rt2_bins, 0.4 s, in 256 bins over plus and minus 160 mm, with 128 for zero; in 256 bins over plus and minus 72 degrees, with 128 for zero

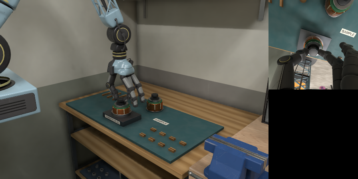R 565 16 119, -1 1 -100, 31 -95 -1, 28, tips 0 -26 176, 30 94 176, 0 24 177, -30 95 176. Camera -25 -826 497, 59 74 -32, 78 -63 -3

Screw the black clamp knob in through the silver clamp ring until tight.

0 128 128 128 128 128 43 233 128 128 128 128 128 128 128 128 128 128 128 128
